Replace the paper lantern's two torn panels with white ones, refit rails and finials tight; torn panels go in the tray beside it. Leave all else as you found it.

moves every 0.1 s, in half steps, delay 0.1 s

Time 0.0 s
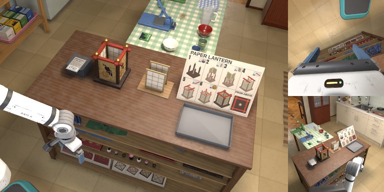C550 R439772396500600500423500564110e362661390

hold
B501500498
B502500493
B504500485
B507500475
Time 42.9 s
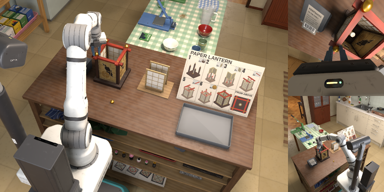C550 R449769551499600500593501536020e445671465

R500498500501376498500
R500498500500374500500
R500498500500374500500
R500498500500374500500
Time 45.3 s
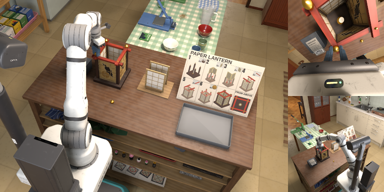C550 R449768551500600500579500439020e445671465

R500498500500452500500
hold
hold
hold
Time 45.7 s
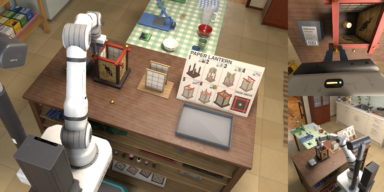C550 R449768551500600500596500473020e445671465

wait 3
R500496500
hold
hold
R500496500500526500510
R500496500500558500500
R501498498500592500500
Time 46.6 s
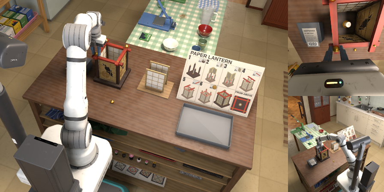C550 R449768551500600500593500462027e445671465

R501502498500612500500
R500500500500624500500
R500500500500626500500
R500500500500626500500
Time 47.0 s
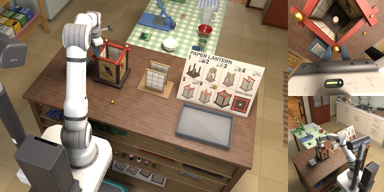C550 R449768551500600500539500408030e445671465

R500500500500626500500
R500500500500626500500
R498500499499626502500
R498500499499628502500
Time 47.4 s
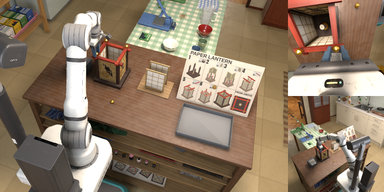C550 R449768551500600500454500411030e445671465

R500498500500628500500
R500498500500626500500
R500500500500626500500
R501500498500626500500
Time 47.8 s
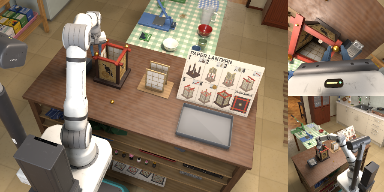C550 R449768551500600500402500480030e445671465

R501500498500626500500
R500498500500626500500
R500500500500628500500
R500500500500628500500
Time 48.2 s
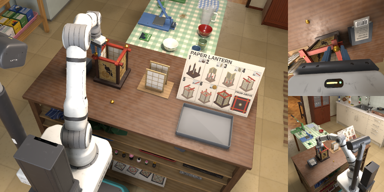C550 R449768551500600500422500563030e445671465

R500500500502626501500
R500498500502626501500
R500500500500624500500
R500500500500604500500
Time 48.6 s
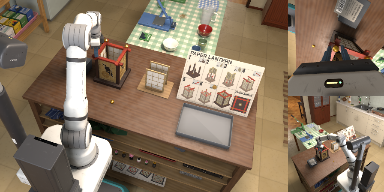C550 R449768551500600500500500600030e445671465

R500500500500574500469
R499498497500518500500
R500500500500462500500
R500500500500414500500
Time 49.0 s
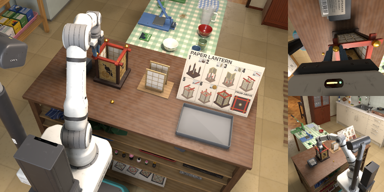C550 R449768551500600500535500594021e445671465

R500500500500388500500
R500500500500376500500
R500500500500374500500
R500500500500372500500
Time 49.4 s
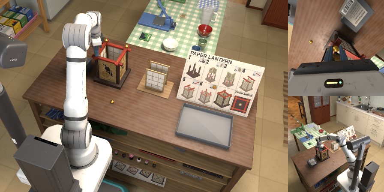C550 R449768551500600500460500591020e445671465

R500500500500372500500
R500500500500374500500
R501500498500374500500
R501500498500374500500
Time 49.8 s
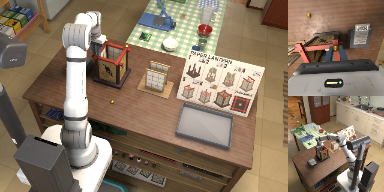C550 R449768551500600500404500527020e445671465

R501500498500372500500
R501500498500372500500
R501500498500374500500
R501500498500374500500
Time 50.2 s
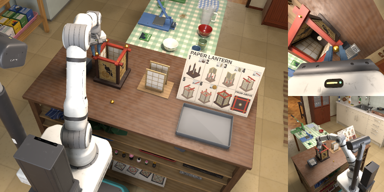C550 R449768551500600500419500442020e445671465

R501500498501374498500
R501500498501374498500
R501500498501374498500
R501500498501372498500
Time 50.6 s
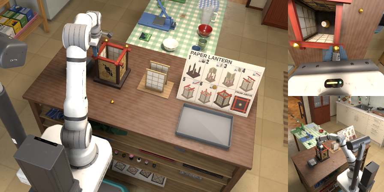C550 R449768551500600500493500400020e445671465

R503500499500372500500
R502500501500372500500
R502500501500378500500
R502500501501396498500
